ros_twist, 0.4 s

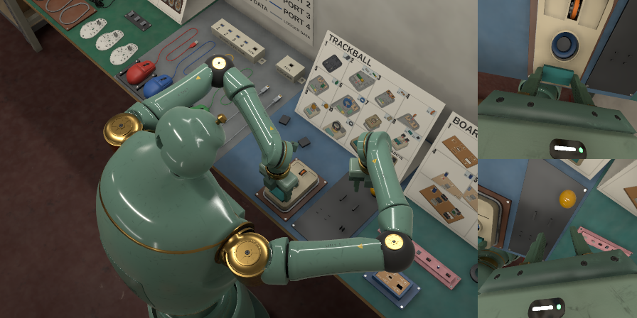R 517 -239 117, 1 -1 -100, 66 -75 1, 48. L 359 -48 54, 0 0 -100, 2 -100 0, 55. Base. Camera -178 -669 1551, 30 45 -84, 74 -67 -9

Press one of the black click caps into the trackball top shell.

right_twist: {linear: {x: 0.000, y: 0.000, z: 0.000}, angular: {x: 0.00, y: 0.00, z: 0.00}}
right_gripper: {position: 0.048}
left_twist: {linear: {x: 0.000, y: 0.000, z: 0.000}, angular: {x: 0.00, y: 0.00, z: 0.01}}
left_gripper: {position: 0.070}
cmd_vel: {linear: {x: 0.000, y: 0.000}, angular: {z: 0.000}}
